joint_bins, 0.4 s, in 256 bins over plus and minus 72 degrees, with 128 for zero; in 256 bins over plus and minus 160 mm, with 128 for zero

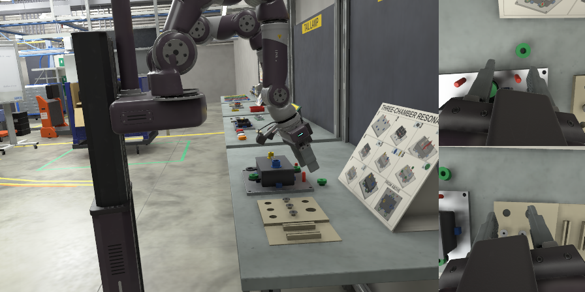R joints 1 25 50 106 -1 -26 0, 412 -193 132, 41 0 -91, -1 -100 0, 50. L joints -21 57 19 90 -11 -9 7, 513 10 90, 36 -17 -92, -42 -91 0, 53. Torso joints 884. Base. Camera -23 -1097 410, 19 96 -21, 98 -21 -7

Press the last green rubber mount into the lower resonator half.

128 128 128 128 129 128 127 134 123 148 117 108 134 144 127 144 128 128 128 128
